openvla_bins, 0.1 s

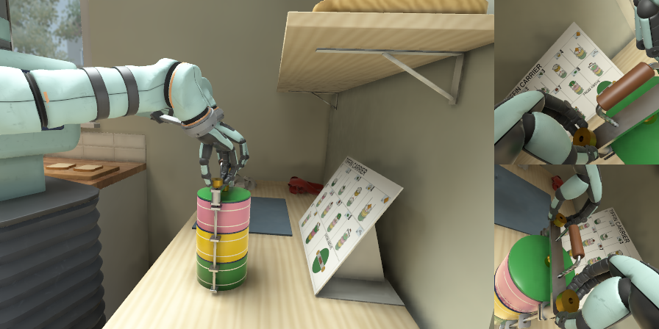R -61 32 559, -5 98 18, 74 -9 67, 24, tips 13 21 104, 20 57 105, 5 57 105. L -40 4 701, -5 98 19, -100 -5 -3, 21, tips 14 -21 105, 20 -55 105, 5 -55 106. Base. Camera 1259, 4 -98 -19

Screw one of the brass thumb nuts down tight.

128 128 128 126 168 135 24 128 133 126 128 126 127 128 126 127 128 128 128 126 168 135 54 128 128 128 128 128 128 128 128 128 128 128 128
